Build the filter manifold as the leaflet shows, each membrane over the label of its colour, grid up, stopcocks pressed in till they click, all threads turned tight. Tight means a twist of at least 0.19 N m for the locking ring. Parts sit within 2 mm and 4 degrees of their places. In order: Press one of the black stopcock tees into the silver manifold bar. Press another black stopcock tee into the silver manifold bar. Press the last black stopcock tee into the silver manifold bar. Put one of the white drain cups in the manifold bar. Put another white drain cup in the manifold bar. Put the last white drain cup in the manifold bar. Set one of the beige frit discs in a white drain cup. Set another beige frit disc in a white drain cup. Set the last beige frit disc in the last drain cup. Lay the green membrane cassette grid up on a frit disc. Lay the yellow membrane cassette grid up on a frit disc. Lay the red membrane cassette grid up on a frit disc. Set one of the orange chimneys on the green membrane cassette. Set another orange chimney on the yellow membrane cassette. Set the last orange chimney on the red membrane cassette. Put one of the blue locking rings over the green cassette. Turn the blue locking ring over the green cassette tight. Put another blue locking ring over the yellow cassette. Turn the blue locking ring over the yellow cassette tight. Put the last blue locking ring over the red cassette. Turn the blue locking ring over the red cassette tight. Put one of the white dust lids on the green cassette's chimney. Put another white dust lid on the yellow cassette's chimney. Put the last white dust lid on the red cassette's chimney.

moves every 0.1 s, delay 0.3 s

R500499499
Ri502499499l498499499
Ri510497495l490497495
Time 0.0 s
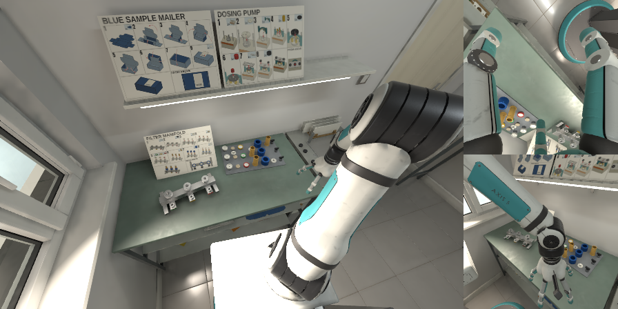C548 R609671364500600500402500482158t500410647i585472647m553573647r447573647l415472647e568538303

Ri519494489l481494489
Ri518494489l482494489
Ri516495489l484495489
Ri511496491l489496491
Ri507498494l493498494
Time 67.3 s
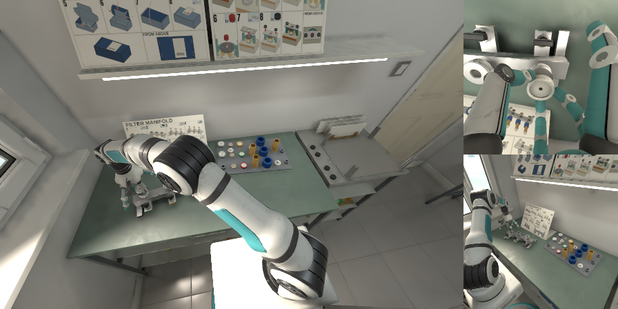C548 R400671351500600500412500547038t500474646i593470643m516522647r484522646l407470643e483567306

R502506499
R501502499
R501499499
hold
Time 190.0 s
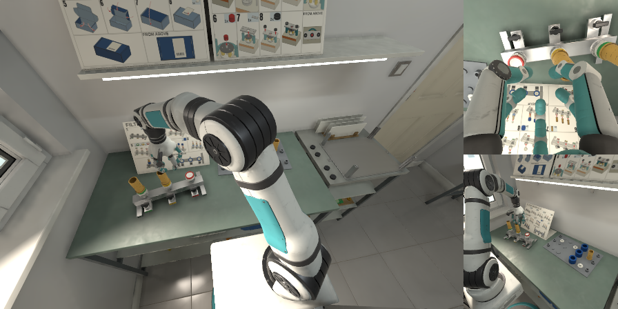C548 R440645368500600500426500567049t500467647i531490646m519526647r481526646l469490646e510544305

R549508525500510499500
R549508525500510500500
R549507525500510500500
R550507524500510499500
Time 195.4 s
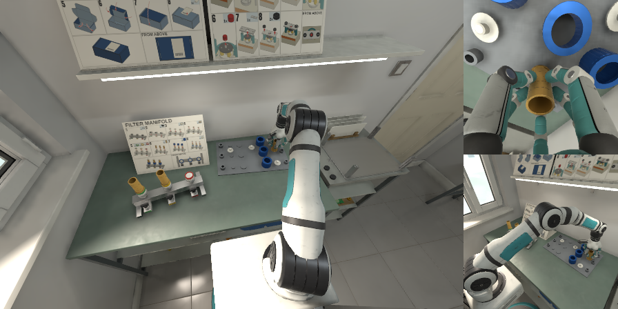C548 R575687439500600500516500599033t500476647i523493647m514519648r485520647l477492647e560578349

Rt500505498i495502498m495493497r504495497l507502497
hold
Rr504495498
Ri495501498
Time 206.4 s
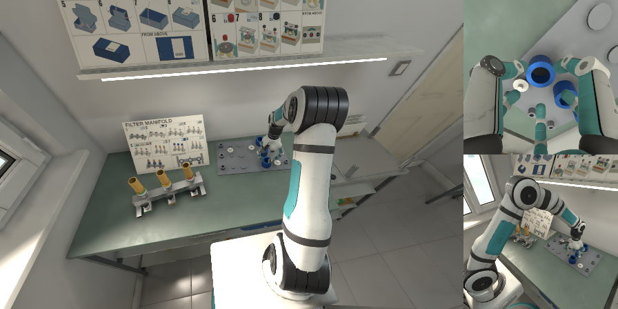C548 R558679409500600500502500600070t500457647i541486647m525534647r475535647l459487647e551551330

R501527499
R500530499
R500525498
R500517499
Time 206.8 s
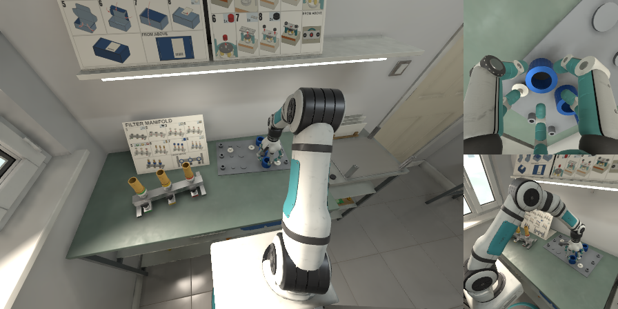C548 R558686408500600499502501600070t500457647i541486647m525534647r475535647l459487647e552555334

R501508499
hold
hold
Rt500503500i499501500m499499500r501498500l503501500
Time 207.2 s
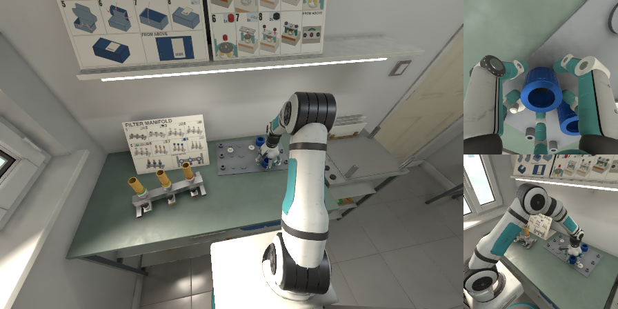C548 R558694408500600499502501600070t500457647i541486647m525534647r475535647l459487647e552558337

Rt500506500i495502500m497496500r503496500l506502500
Rt500506500r503496500
Rt500506500i495501500m497496500r503496500l506502500
Rt500506500i495501500m497496500r503496500l506502500
Rt500506500i495501500m497496500r503496500l506502500
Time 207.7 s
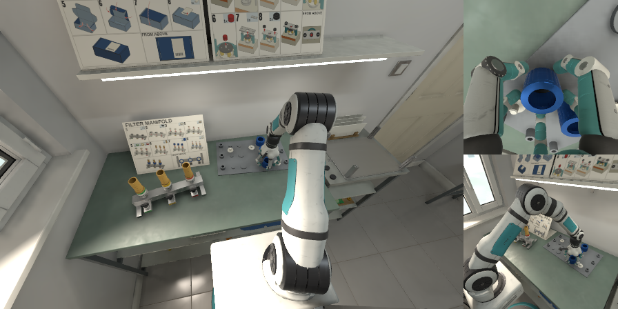C548 R558694408500600499502501600066t500460647i540487647m524533647r476533647l461488647e552559337

Rt500506500i495502500m500500499r500499500l501500500
Rt500503499i500501500m499499499r501499499l503501499
Rt500505498i495502498m496494498r504494498l508502497
Rt500508496i491502496m492489496r508489495l512504495
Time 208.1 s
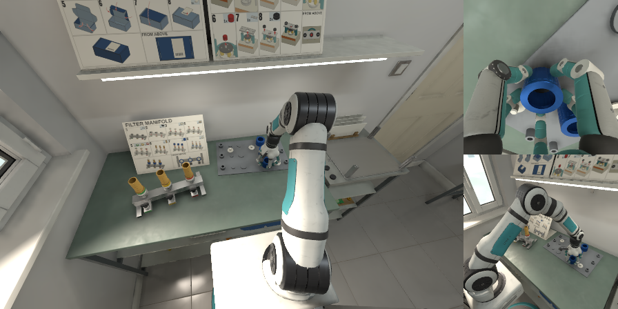C548 R558694408500600499502501600056t500467647i534489647m522530647r478530647l467490647e552559337

Rr507490496
hold
Ri492503497m493492497
hold
hold
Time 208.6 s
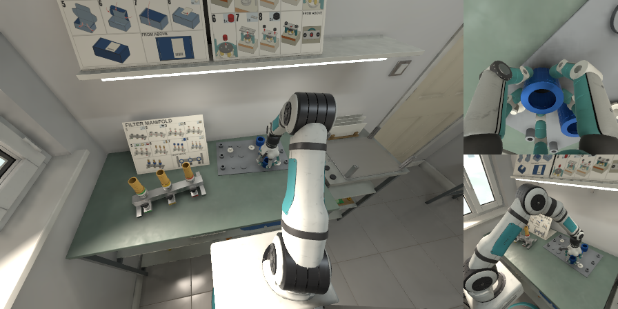C548 R558694408500600499502501600054t500468647i532489646m522529646r479529646l469490647e552559337

R499489499
R497479498500499500500
R489474495500496500500
R479475492500492500500
R466475488500488500500
R457476484500485500500m492492497l509504497
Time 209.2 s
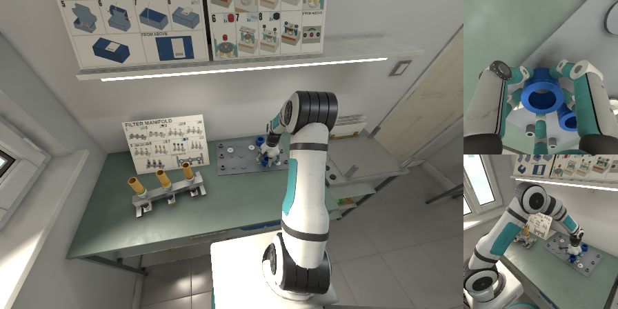C548 R557690408500600499501501600054t500468647i532490646m522529647r479529646l469490647e552556335

R453476482500484500500
R453477482500484500500
R453477482500483501500
R453477482500483501500
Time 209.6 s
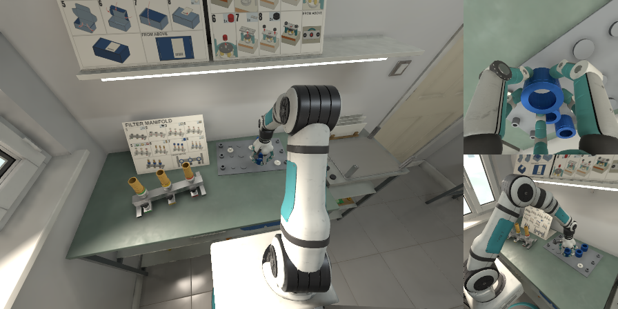C548 R541679402501600500481500598054t500468647i532490646m522529647r479529646l469490647e543547325

R453476483500483500500
R453476482499484500500
R453476482499484501500
R453476482500483501500
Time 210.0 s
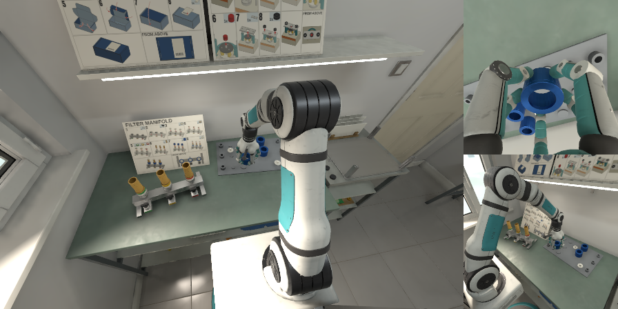C548 R521669395501600500457500590054t500468647i532490646m522529647r479529646l469490647e536541316

R453476483500483501500
R454477483499483501500
R454477482499484501500
R453476482500484500500
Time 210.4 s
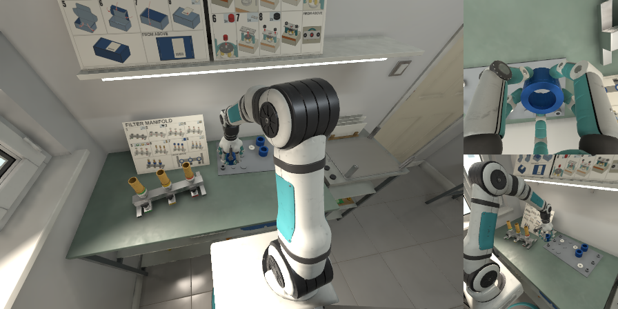C548 R502660388501600500439500579054t500468647i532490646m522529647r479529646l469490647e532539310

R453476482500483500500
R453477482500483501500
R453482482500483501500
R451487481500483501500r507492496l509505496
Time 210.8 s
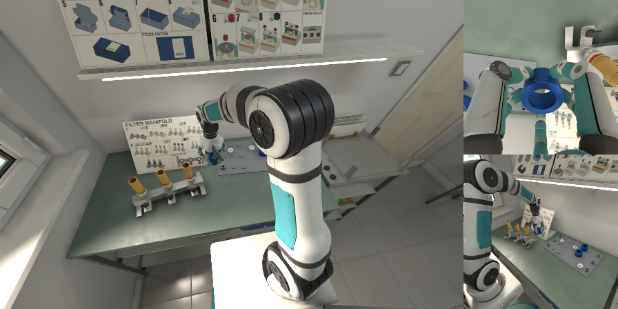C548 R482651381501600500421501561054t500468647i532490646m521529647r479529646l469490647e527538305

R450493481499482501500
R449497481499482500500
R449499481500482500500
R449499480500482501500
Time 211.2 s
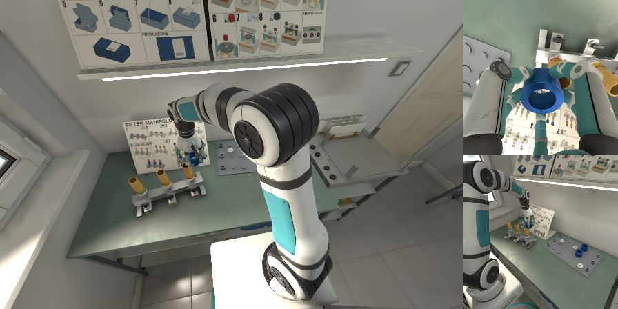C548 R457643372501600500407500536054t500469647i532490646m522530647r479530646l469491647e518539302

R450498480500482501500
R450498480500482501500
R449499480500482501500
R450499481500482501500t500506498m491492496r507491497l509504497
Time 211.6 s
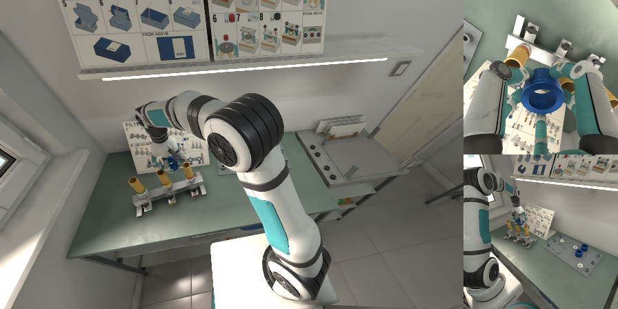C548 R438643365501600500401501512054t500469646i532490646m522530647r479530646l469491646e510543303

R452499482500483501500
R457499483500484501500
R468500487500488501500
R479501491500492501500
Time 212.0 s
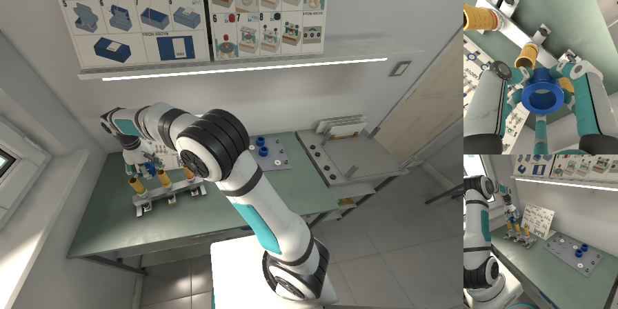C548 R413642356501600500402501482054t500469647i532490646m522530647r479530646l468491646e494554304

R490500495
hold
hold
hold
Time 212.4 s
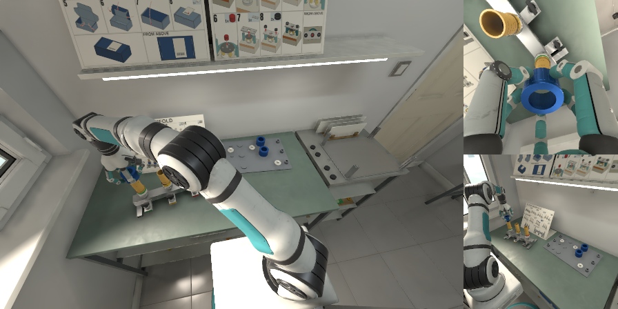C548 R400643351501600500406501467054t500469647i532490646m521530647r479530647l468491647e488559304

hold
hold
R502498499
hold
R502498500
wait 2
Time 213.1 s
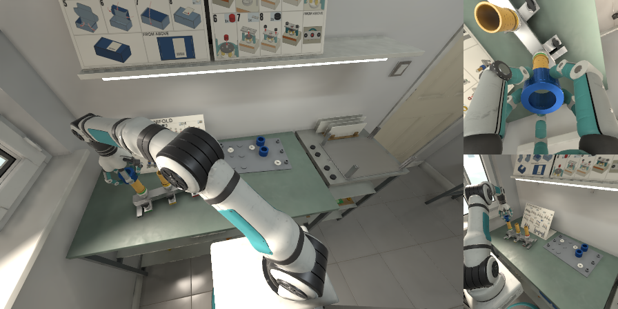C548 R399643351500600500406500466054t500469647i532490646m521530647r479530647l468491647e488560304

hold
R503505499
R504512499
R503516499
R502516499
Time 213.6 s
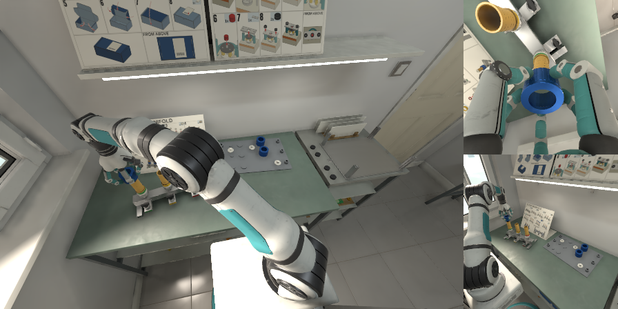C548 R399643351500600500406500466054t500469647i532490646m521530647r479530647l468491647e488560304

R501517499
R501517499
R502514499
R502510499
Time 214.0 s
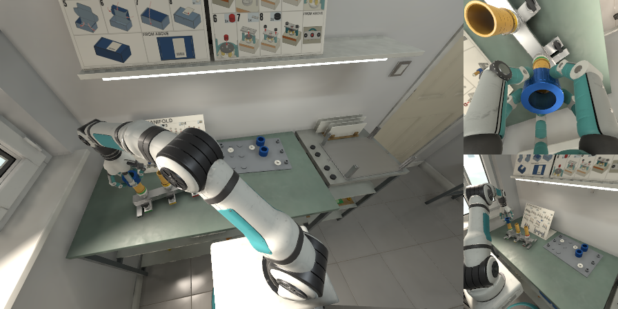C548 R400651351500600500406500466054t500469647i532490646m521530647r479530647l468491647e487561304

R502510499
R501513499
R501518499
R501523499
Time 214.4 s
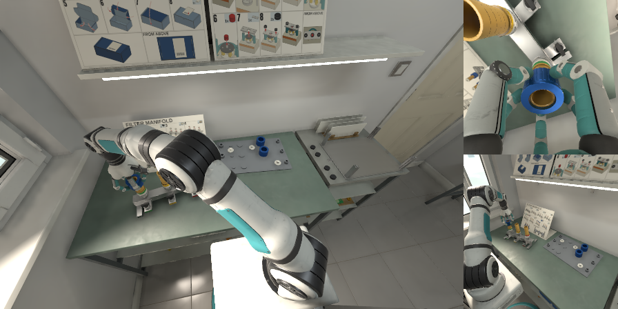C548 R400657351500600500406500466054t500469647i532490646m521530647r479530647l468491647e486562305

R502522499
R502519499
R502515499
R501513499
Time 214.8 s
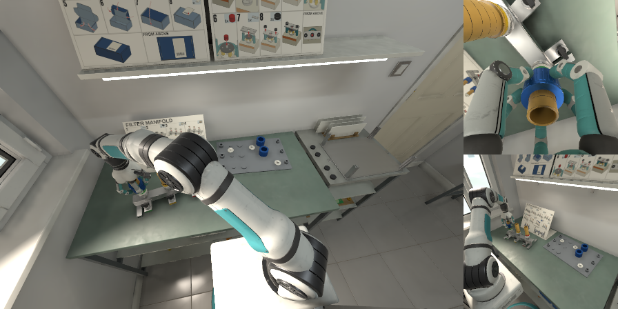C548 R400665351500600500406500466054t500469647i532490646m521530647r479530647l468491647e484565306

Ri492503497m490491495r507490496
hold
hold
R502499499500521500500
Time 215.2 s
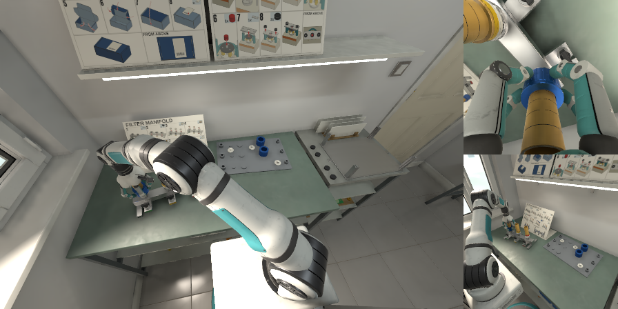C548 R400673351500600500406500466054t500469647i532490646m521530647r479530647l468491647e483568307

R502499499500543500500
R501499499500552500500
R501499499499553500500
R501499500499554500500
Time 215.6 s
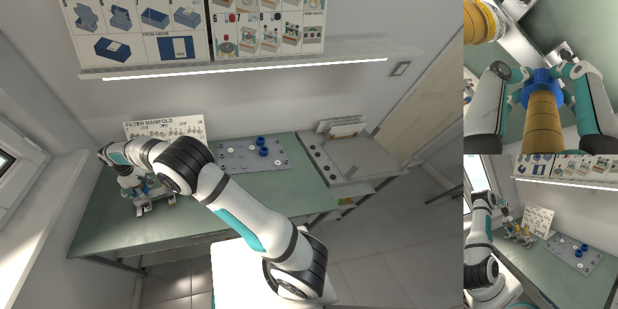C548 R400673351500600500401500487054t500469647i532490646m521530646r479530647l468491647e483568307

R502499500500553500500
R502499500500553500500
R502499501500553500500
R502499501500553500500
